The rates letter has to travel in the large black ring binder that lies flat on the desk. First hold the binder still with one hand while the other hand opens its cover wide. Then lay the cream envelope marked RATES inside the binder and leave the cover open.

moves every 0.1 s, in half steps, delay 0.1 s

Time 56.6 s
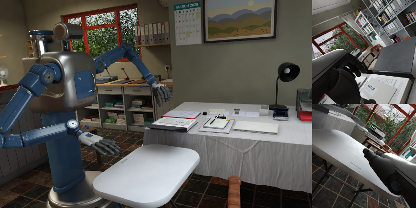C513 R403668614529595493584471454042t579647606i538704637m506718644r475705639l444671625e266613567 L502609732520587454466550579091t521490677i530377678m505377677r482376673l461374655e426501848

Lt500511500i500489500m500489500r500489500l500491497
Lt500511500i500490500m500489500r500490500l499490496
Lt500511500i500490500m500490500r500490500l499489495
Lt501511499i500491500m500490500r500489500l499490495
Lt501510499i500490499m500490501r501490499l500491495
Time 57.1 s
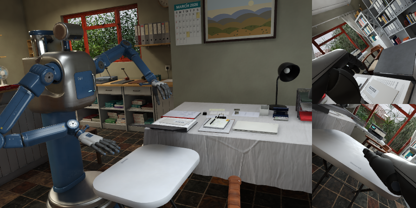C513 R403668614529595493584471454042t579647606i538704637m506718644r475705639l444671625e266613567 L503607732520586454466550579127t521508677i530359678m505360678r482359673l460360649e426500848

Lm500493500r501493499l500495497
hold
Ll500499500
hold
Ll500501501
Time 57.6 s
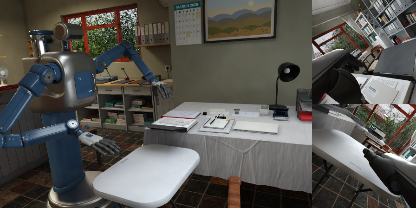C513 R403668614529595493584471454042t579647606i538704637m506718644r475705639l444671625e266613567 L503607732520586454466550579136t522516675i530351677m505351678r483351672l460353645e426500848

Ll500501500
hold
Ll500499499
Ll499496498
hold
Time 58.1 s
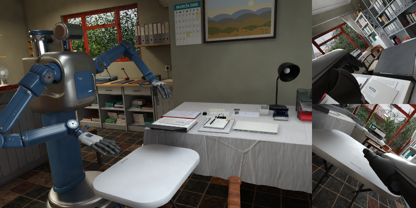C513 R403668614529595493584471454042t579647606i538704637m506718644r475705639l444671625e266613567 L503607732520586454466550579136t522516675i530351677m505351678r483350672l461358648e426500848

hold
hold
hold
hold
hold
